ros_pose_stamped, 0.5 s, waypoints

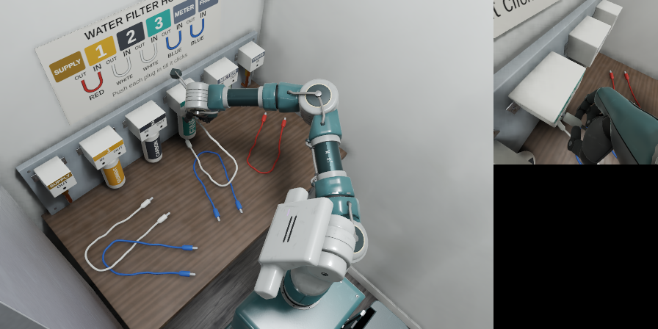R 665 -251 957, 33 29 -90, 11 -96 -27, 2, tips 16 35 105, 19 57 107, 6 45 63, -10 44 56, -22 42 51. Base. Camera 29 258 1916, 34 -45 -83, -71 -70 9
pose: {position: {x: 0.6650, y: -0.2514, z: 0.9570}, orientation: {x: -0.974, y: -0.031, z: -0.172, w: 0.142}}
gripper: {position: 0.0017}
thumb: {thumb_x: 0.0155, thumb_y: 0.0346, thumb_z: 0.1054}
index: {index_x: 0.0188, index_y: 0.0573, index_z: 0.1071}
middle: {middle_x: 0.0061, middle_y: 0.0453, middle_z: 0.0628}
ring: {ring_x: -0.0101, ring_y: 0.0436, ring_z: 0.0562}
little: {little_x: -0.0217, little_y: 0.0419, little_z: 0.0509}
base: {forward: 0.0000, left: 0.0000, turn_left: 0.000}

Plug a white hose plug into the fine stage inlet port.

pose: {position: {x: 0.6776, y: -0.2509, z: 0.9591}, orientation: {x: -0.976, y: 0.009, z: -0.169, w: 0.135}}
gripper: {position: 0.0000}
thumb: {thumb_x: 0.0205, thumb_y: 0.0588, thumb_z: 0.0902}
index: {index_x: 0.0235, index_y: 0.0351, index_z: 0.0902}
middle: {middle_x: 0.0061, middle_y: 0.0453, middle_z: 0.0629}
ring: {ring_x: -0.0107, ring_y: 0.0435, ring_z: 0.0554}
little: {little_x: -0.0212, little_y: 0.0419, little_z: 0.0510}
base: {forward: -0.0001, left: 0.0000, turn_left: 0.000}
